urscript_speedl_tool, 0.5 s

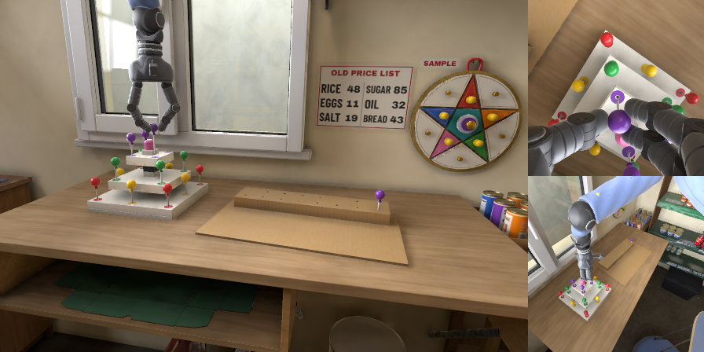R -296 113 916, -1 100 -2, -95 -1 -30, 14, tips 0 -19 176, 15 18 177, -15 17 178. Base. Camera 1196, 1 26 96, 100 -2 0

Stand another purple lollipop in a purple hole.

speedl(in_tool([0.004, 0.001, 0.021, 0.00, 0.00, 0.00]), a=5)
rq_move(255)
set_thumb([0.000, 0.000, 0.000])
set_index([0.000, 0.000, 0.000])
set_middle([0.000, 0.000, 0.000])
set_base([0.000, 0.000, 0.000])
